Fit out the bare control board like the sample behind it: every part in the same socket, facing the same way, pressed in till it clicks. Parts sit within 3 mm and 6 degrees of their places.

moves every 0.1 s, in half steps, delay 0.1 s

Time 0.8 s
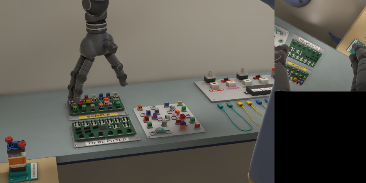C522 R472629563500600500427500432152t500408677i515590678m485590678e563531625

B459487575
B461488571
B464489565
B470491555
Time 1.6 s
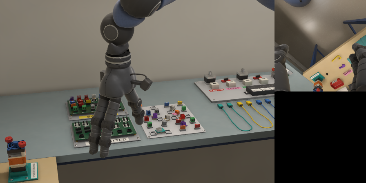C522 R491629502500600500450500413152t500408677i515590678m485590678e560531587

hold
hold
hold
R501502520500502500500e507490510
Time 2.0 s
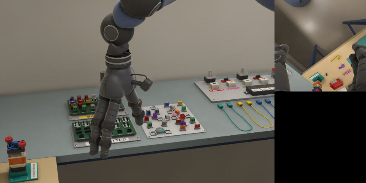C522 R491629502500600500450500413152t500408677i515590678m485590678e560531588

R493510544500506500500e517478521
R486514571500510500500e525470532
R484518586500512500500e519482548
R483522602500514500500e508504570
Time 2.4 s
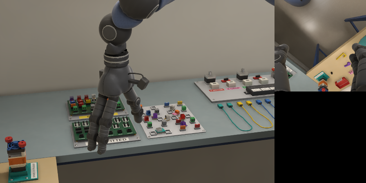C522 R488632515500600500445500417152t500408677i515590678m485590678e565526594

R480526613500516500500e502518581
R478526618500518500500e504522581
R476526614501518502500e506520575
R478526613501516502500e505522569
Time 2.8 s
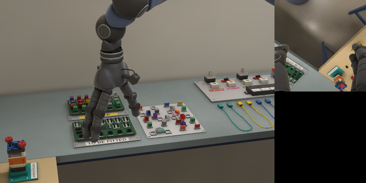C522 R483638540500600500435500424152t500408677i515590678m485590678e566529611

R478526613502516499500e506522566
R477526616502516499500e506524562
R477526612501516502500e507524559
R478528613501516502500e508526556
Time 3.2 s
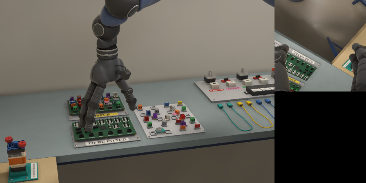C522 R478644564500600499427500432152t500408677i515590678m485590678e568534625

R476526614503518501500
R476526614502518499500
R476528614502516499500
R475526613501516502500e505526542
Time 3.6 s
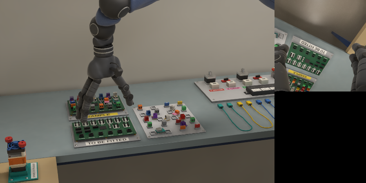C522 R473650589501600500419500442152t500408677i515590678m485590678e570539636

R477526612501516502500
R478524613503516501500
R478526613503516501500
R477528612503518501500
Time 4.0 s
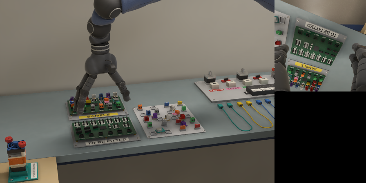C522 R467656614500600500412500452152t500408677i515590678m485590678e571545645

R475526613501518502500e493536521
R475526613501516502500e492534515
R478526613503516501500
R477526612503516501500
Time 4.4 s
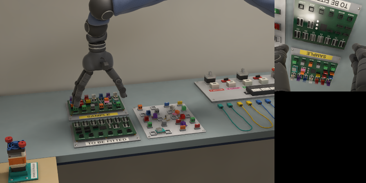C522 R462663638500600499407500463152t500408677i515590678m485590678e570552649

R477524607503516501500
R481522596503514501500
R483516580503512501500
R487512560501510502500
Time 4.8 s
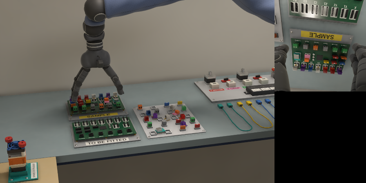C522 R458668659501600500404500473152t500408677i515590678m485590678e567560651

R492508542
R497504521503502501500
hold
hold
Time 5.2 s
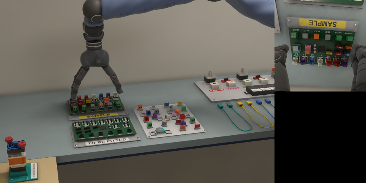C522 R456670665500600500403500476152t500408677i515590678m485590678e566563651

hold
hold
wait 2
R502494495
R501494493
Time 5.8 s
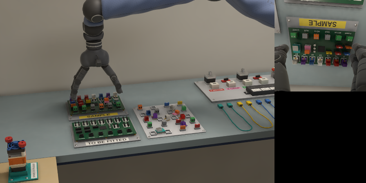C522 R456669665500600500403500476152t500408677i515590678m485590678e566563651

hold
hold
hold
R521498488500488500500t500506500i500494500m500494500
R543500474500474500500t500512500i500488500m500488500
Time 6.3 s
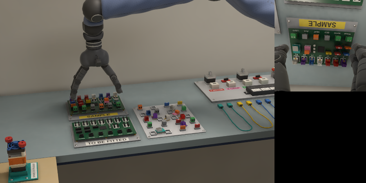C522 R456669665500600500403500475152t500408677i515590678m485590678e567562652

R566498463498460501500t500511500i500489500m500489500
R579500452498450501500t500510499i500490499m500490499
R592498443497440499500t500507499i500489499m500489499
R601500439497436499500t500506500i500489500m500489500
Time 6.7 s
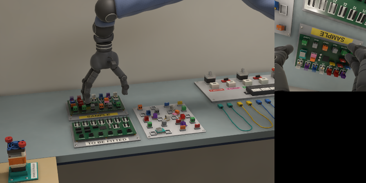C522 R470670656499600500416499446130t500423677i515575678m485575678e581553663

R607498436496432500500t500506500i500488500m500488500e566478557
R605498437496432497500t500507500i500487500m500487500e561486550
R594500442496438497500t500508500i500488500m500488500e548484534
R580504449496448497500t500508500i500488500m500488500e537482520
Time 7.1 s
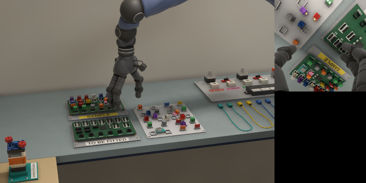C522 R492670644499600499451499413107t500431677i515560678m485560678e595547674

R559512462496462497500t500508500i500488500m500488500
R541516475499474498500t500509500i500488500m500488500
R520514486499486498500t500509500i500488500m500488500
R508508494t500510500i500488500m500488500
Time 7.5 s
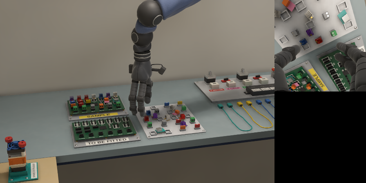C522 R503673637500600498474498403083t500441677i515546678m485546678e599545676

R503504496t500509500i500488500m500488500
Rt500511500i500488500m500488500
Rt500512500i500488500m500488500
Rt500512500i500488500m500488500
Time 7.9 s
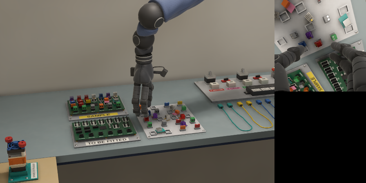C522 R504674637501600498475498403056t500453677i515532678m485532678e599546676

Rt500512500i500488500m500488500
Rt500512500i500495500m500495500
Rt500512500i500495500m500495500
Rt500512500
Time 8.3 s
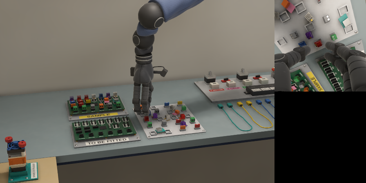C522 R504674637501600498475498403030t500468677i515521678m485521678e599546676

Rt500502500i500499500m500499500
Rt500508497i500492497m500492497
Rt500504500i500499500m500499500
Rt500509497i500495498m500495498
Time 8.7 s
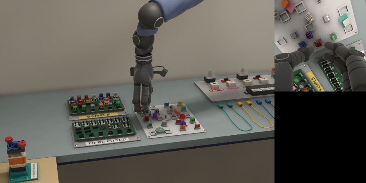C522 R504674637501600498474498403016t500477676i515516677m485516677e599546676

Rt500518493i500488495m500488495
Rt500501501i500502501m500502501
Rt500502500i500499500m500499500
Rt500491505i500509504m500509504
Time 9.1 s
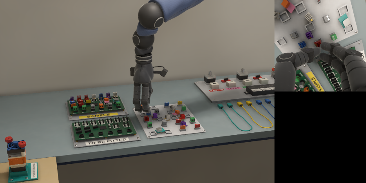C522 R504674637501600498474498403002t500487673i515511676m485511676e599546676

Ri500505502m500505502
hold
hold
R500506500
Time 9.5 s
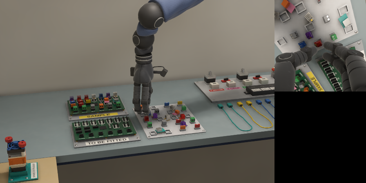C522 R504674637501600498474498403014t500481677i515517678m485517678e599546676

R501516502501502502500
R501522502
R500522500
R501520497
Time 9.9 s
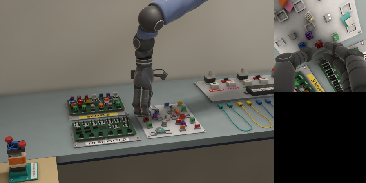C522 R504678638500600498474498404014t500481677i515517678m485517678e598549677

R501516497
R501510497
R501506497e495504498
hold
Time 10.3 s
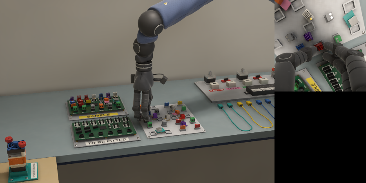C522 R504682638500600498474498404014t500481677i515517678m485517678e597550677

hold
hold
Rt500506500i500495500m500495500
hold
Rt500503500i500495500m500495500
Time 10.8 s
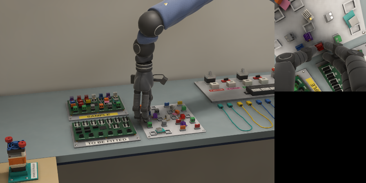C522 R504682638500600498474498404010t500483677i515515678m485515678e597550677

Rt500499500i500499500m500494500
Rt500499499m500495500
Rt500503499i500498499m500499500
Rt500507498i500495498m500499499
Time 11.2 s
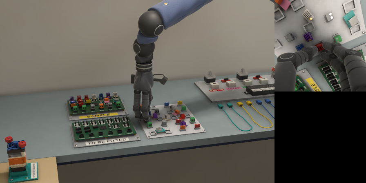C522 R504682638500600498474498404007t500482677i515514679m485509678e597550677

Rt500509497i500493498m500498498
Rt500510496i500492497m500496497
Rm500497498
hold
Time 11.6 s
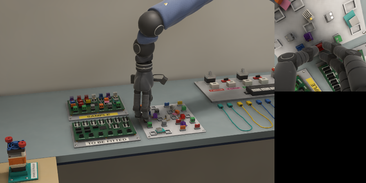C522 R504682638500600498474498404003t500485677i515514679m485507676e597550677

Rt500508497
Ri500492497
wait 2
R501484497t500516493i500486494m500494497
R501472497t500526486i500477489m500485493
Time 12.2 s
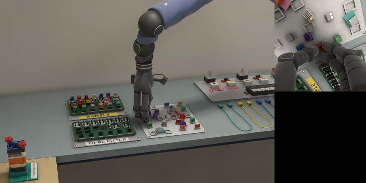C522 R504681638500600498474498404001t500486676i515514678m485505675e597549677

R498462496500498500500t500532482i500472486m500482491
R496460496500492500500t500530483i500470485
R487456495500476500500
R474458493500460500500m500489494e485472470
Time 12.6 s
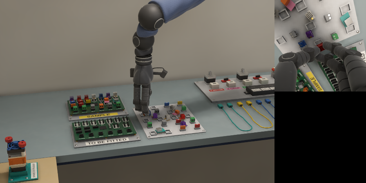C522 R502673637500600498481498402000t500488676i515514678m485498672e598545675

R462468490499440498500e468472453
R454482487498424496500e456478443
R448490485499416498500e448482436
R446496486499412498500e446484431
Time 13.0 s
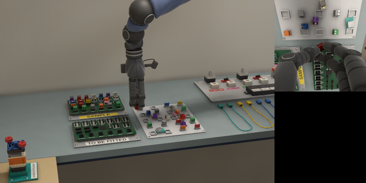C522 R493669635503600497532496405000t500488676i515514678m485497672e591539664

R446498486499412498500e444486427
R446498486499412498500e443488421
R448496485499412498500
R448496485501410497500
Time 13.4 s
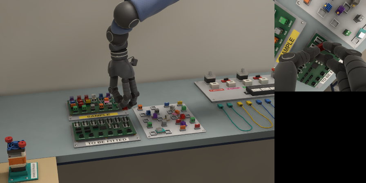C522 R482669633507600499582494443000t500488676i515514678m485497672e579535647

R448496485501412497500
R447498484502412499500
R448498485502412499500
R448496485502410499500e459514435
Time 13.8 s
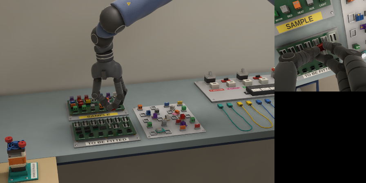C522 R471669630508600504600492504000t500488676i515514678m485497672e570534629

R448496485503412501500e464526458
R448498485503412501500e466530468
R448500485504412500500i500469484e469530469
R450500485504414500500e472530474
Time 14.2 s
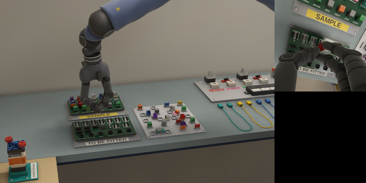C522 R459669628504599510577491563000t500488676i515514678m485497672e563538621

R454506485503424501500e476538492
R463512489503436501500e479544508
R477522494503454501500e481546516
R486526494501472502500e485542519
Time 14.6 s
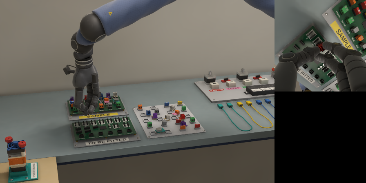C522 R451672626498599512540489591000t500488676i515514678m485497672e560545621

R493522495501488502500e488536517
R499510498501496502500e491528513
R501502497
hold
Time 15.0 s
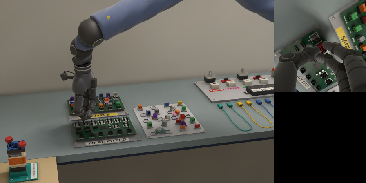C522 R450676626497599512535489593000t500488676i515514678m485497672e559549624

hold
R504500498495496498500
R504502500491492495500e493526517
R504504500493494495500
R504506498496496497500e491530513
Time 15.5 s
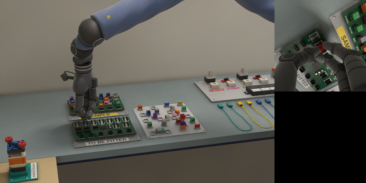C522 R451676626499600508531492595000t500488676i515514678m485497672e559551627

R504506496e494528514
R504506500500500500500e496526515
R501508497497500499500e492530511
R502512499495500498500e491534513
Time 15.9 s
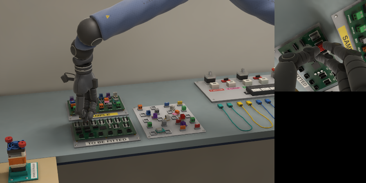C522 R451677626499600507530493595000t500488676i515514678m485497672e559554630

R502512499495500498500
R502510499
hold
hold
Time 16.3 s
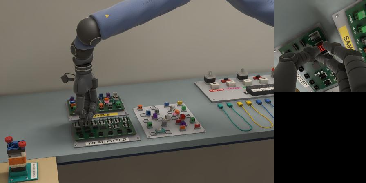C522 R451678626499600504530496595000t500488676i515514678m485497672e559556632

R502514499497500499500
R502516499495500498500e490534512
R502518499494500496500t500528484i500469484e488542512
R502522499t500530482i500472487e489540510
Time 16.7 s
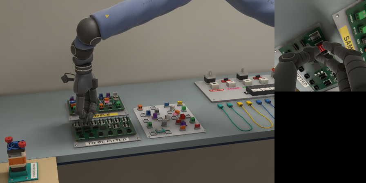C522 R451678626500600502530498595000t500488675i515514678m485497672e558559634

hold
R504520498499500498500
hold
hold
